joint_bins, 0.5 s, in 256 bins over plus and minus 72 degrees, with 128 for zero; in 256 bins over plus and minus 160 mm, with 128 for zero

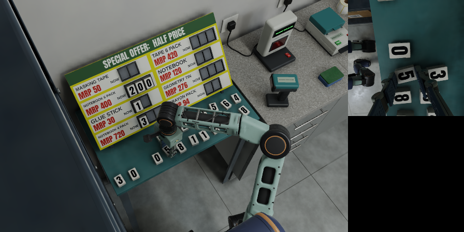R joints 40 44 88 101 -44 81 -55, 457 144 30, 0 0 -100, 93 36 0, 41. Torso joints 178. Base. Camera -84 331 1334, 45 -17 -87, -33 -94 2

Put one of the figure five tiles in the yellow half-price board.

143 117 144 129 123 118 133 59 129 128 128 128
